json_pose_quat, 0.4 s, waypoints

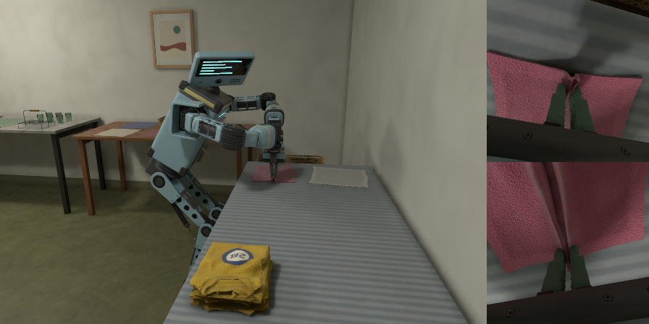R 479 -206 814, 0 0 -100, 100 1 0, 8. L 465 26 814, 1 -1 -100, 100 1 1, 8. Base. Camera 603 -1878 1388, -16 94 -29, 99 16 -1
{"right": {"position": [0.479, -0.206, 0.814], "rotation": [0.001, 0.704, 0.710, -0.001], "gripper": 0.008}, "left": {"position": [0.465, 0.026, 0.814], "rotation": [0.006, 0.705, 0.710, 0.002], "gripper": 0.008}, "base": [0.000, 0.000, 0.000]}

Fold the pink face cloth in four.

{"right": {"position": [0.485, -0.206, 0.846]}, "left": {"position": [0.475, 0.027, 0.847], "rotation": [0.005, 0.704, 0.710, 0.002]}}
